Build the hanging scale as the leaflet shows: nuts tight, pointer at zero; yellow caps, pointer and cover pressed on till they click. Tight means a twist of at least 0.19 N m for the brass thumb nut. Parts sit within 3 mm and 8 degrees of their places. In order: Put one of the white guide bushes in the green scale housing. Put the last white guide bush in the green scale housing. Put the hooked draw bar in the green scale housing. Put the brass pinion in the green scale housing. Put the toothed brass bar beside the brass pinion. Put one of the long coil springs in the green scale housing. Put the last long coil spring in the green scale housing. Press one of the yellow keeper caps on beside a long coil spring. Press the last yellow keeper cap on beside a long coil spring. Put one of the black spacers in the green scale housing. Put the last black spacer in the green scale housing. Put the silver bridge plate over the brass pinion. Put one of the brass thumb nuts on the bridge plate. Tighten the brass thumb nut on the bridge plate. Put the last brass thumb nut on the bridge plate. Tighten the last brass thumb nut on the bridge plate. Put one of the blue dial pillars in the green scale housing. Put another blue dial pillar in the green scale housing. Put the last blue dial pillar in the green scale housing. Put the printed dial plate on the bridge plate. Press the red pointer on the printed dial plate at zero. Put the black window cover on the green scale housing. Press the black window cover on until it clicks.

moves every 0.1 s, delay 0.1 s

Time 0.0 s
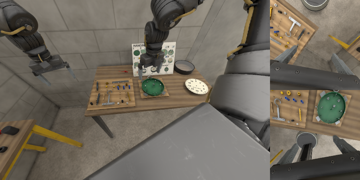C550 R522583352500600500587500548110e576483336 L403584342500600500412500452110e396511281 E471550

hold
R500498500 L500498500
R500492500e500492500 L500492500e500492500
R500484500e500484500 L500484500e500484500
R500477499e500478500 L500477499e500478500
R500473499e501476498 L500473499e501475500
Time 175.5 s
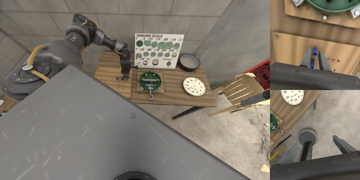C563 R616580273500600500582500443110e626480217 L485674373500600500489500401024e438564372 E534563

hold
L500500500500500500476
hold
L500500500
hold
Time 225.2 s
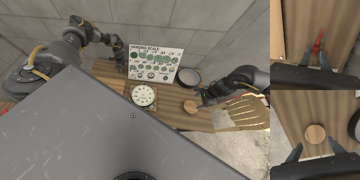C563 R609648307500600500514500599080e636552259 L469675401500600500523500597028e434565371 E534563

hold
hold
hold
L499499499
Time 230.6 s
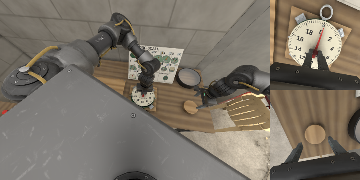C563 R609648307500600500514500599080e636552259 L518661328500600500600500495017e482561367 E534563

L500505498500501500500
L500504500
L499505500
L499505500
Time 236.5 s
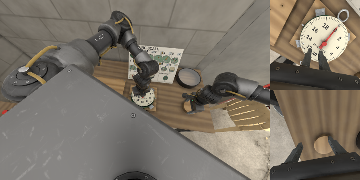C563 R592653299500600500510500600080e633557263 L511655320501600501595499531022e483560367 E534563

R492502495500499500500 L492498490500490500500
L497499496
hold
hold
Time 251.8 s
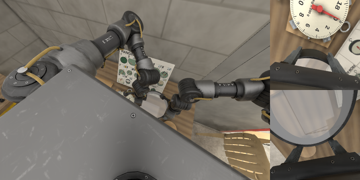C563 R556654290501600500554500584080e609557284 L508654309499600500522500598081e496558362 E534563

B497500515
B497500516
B497500517
B496500517
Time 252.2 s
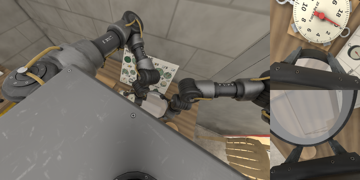C563 R556654290501600500554500584080e610557284 L508654309499600500522500598081e496558362 E534563

B496500517
B497500516
B497500515
B497500513
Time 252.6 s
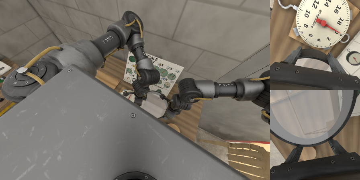C563 R556654290501600500554500584080e610557284 L508654309499600500522500598081e496558362 E534563

B498500512
B499500509
B499500507
B499500504
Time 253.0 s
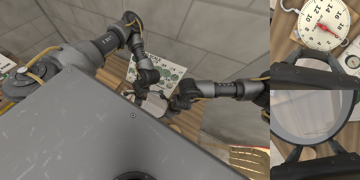C563 R556654290501600500554500584080e609557284 L508654309499600500522500598081e496558362 E534563

hold
B499500502
B499500504
B499500507
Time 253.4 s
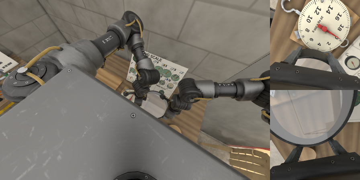C563 R556654290501600500554500584080e609557284 L508654309499600500522500598081e495558362 E534563

B498500509
B497500511
B497500514
L503499498 B497500515
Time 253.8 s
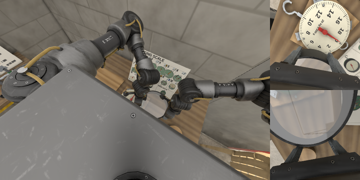C563 R556654290501600500554500584080e610557284 L508654309499600500522500598081e496558362 E534563

B497500516
B497500517
B497500518
B497500517
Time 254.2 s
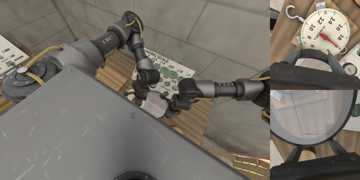C563 R556654290501600500554500584080e610557284 L508654309499600500522500598081e496558362 E534563

B497500516
B497500514
B497500513
B497500511
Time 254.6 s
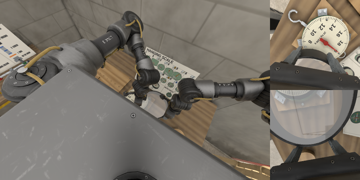C563 R556654290501600500554500584080e610557284 L508654309499600500522500598081e496558362 E534563

B498500509
B499500506
B499500504
B499500502
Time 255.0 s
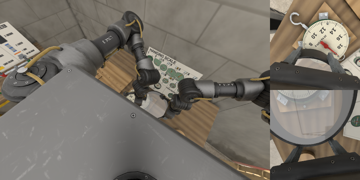C563 R556654290501600500554500584080e609557284 L508654309499600500522500598081e496558362 E534563

B499500504
B499500508
B498500512
B497500513
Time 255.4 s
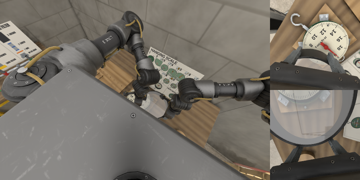C563 R556654290501600500554500584080e609557284 L508654309499600500522500598081e496558362 E534563

B498500511
B499500507
hold
hold
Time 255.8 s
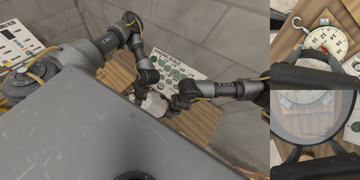C563 R556654290501600500555500584080e610557284 L509654309499600500522500598081e496558362 E534563

hold
hold
R495498502 L502499499
R491499505500501501500 L498499503500501499500
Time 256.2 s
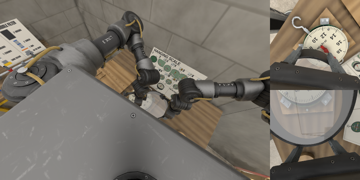C563 R556654290501600500554500584080e609557285 L508654309499600500522500598081e495558362 E534563

R486499508500502501500 L494499507500502499500
R478499514500503501500 L487499514500503499500
R472498518501503501500 L480499519500503499500
R466498522501504501500 L475499523500504499500
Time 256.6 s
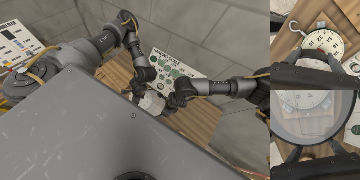C563 R551654293501600499556500583080e605558287 L504654314499600500525500597081e489558365 E534563

R463498523501504501500 L472499525500504499500
R464499524501504501500 L473499526500504499500
R467500522501504501500 L476500523500504499500
R475505516 L483504516
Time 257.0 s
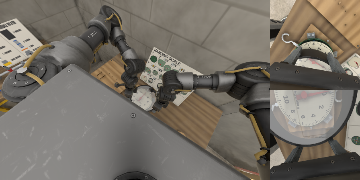C563 R539654301501600500560500580080e594559292 L493654324500600500529500596081e471557371 E534563

R484508510 L491508508
R492507505501501501500 L498507502
hold
hold
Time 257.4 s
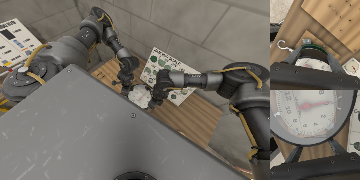C563 R534656304501600500562500579080e587562294 L488657328500600500531500595081e459558373 E534563

hold
R496499502
R495500502 L501500499
R494503502 L500503499e500501499
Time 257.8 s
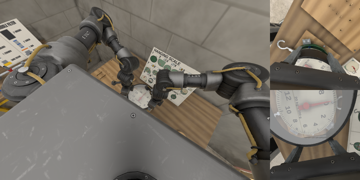C563 R534657305501600500562500579080e587562294 L488657328500600501531500595081e459558373 E534563

R494506502501501500500e493501502 L501506498
R496507501 L502507498
R496507501 L503508498
R496509501 L503509498
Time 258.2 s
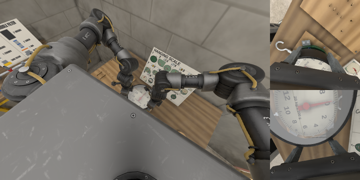C563 R533659305501600500562499579080e585563295 L488660328500600501531500595081e458560373 E534563

R497510502 L503509498
R497509502 L503509498
R497508502 L503508498
R496505502 L503505498
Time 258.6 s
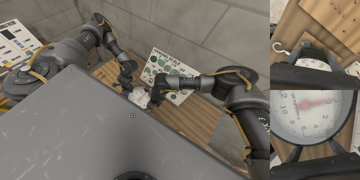C563 R533663305501600500562499579080e585566294 L487664328500600501531500595081e457563372 E534563

R496503502 L503502498e496507499
hold
hold
hold
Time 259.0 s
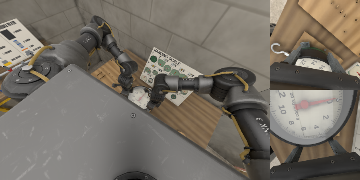C563 R533665305501600500562499579080e585567294 L487665328500600501531500595081e456566372 E534563

R497500501 L503501497
R497502501 L503502497
R497502501 L503503497
R497502501 L503502497
R497502501 L503502498
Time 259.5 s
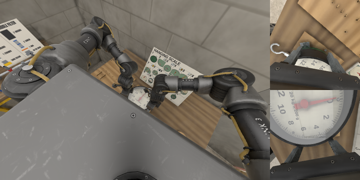C563 R533666305501600500562499579080e584568294 L487666328500600501531500595081e456567372 E534563

R497503501 L503503498500501499500
R497503501 L503503498
R497503502 L503503498
hold
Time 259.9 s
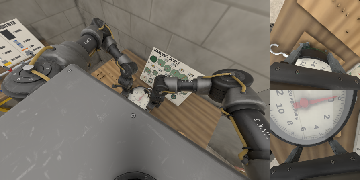C563 R533667304501600500562499579080e584569294 L488668328500600501531499595081e456568371 E534563

R497501502 L503501497
hold
hold
R500500500 L500500500
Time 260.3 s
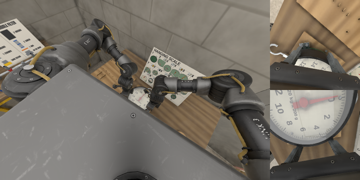C563 R533668305501600500562499579080e584569294 L488668328500600501531499595081e456569371 E534563

R503499498 L497498503
R504493498 L497492503
R503486499 L498485502
R501482499 L499482500
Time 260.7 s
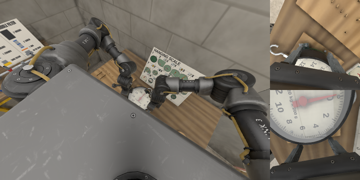C563 R534666304501600501562499578080e586569293 L487666329501600500531499595080e453568371 E534563

R499483500 L501483499
R494488503 L507488496
R489495505 L511495494
R490501505 L510501495
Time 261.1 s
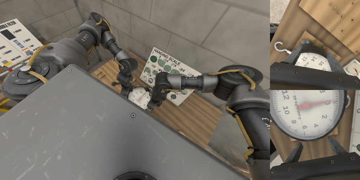C563 R533660305500600501562499578080e586565294 L488661328501600500531499595080e455563373 E534563

R494504503 L506504498
R498505501 L502504499
R500504500 L500504499
hold
